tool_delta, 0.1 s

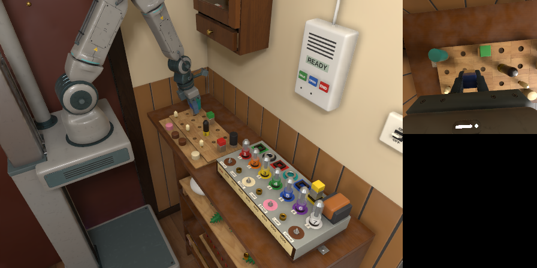R -62 698 1086, 19 98 10, 48 0 -88, 25. Base. Camera 776, -3 61 79, 100 5 0

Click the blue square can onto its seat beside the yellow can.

R507551462500500500475 B500500500
